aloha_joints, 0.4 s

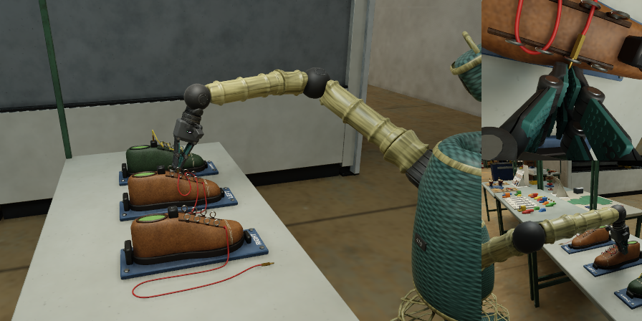R joints 131 43 52 82 -62 -67 -74, 899 -315 945, 33 16 -93, 91 20 35, 2. Torso joints 367. Camera 767 969 1426, -6 -94 -35, -100 7 -1
[2.287, 0.748, 0.915, 1.430, -1.075, -1.162, -1.300, 0.02, 0.367]

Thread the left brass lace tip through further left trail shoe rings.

[2.276, 0.767, 0.926, 1.390, -1.071, -1.197, -1.338, 0.00, 0.367]
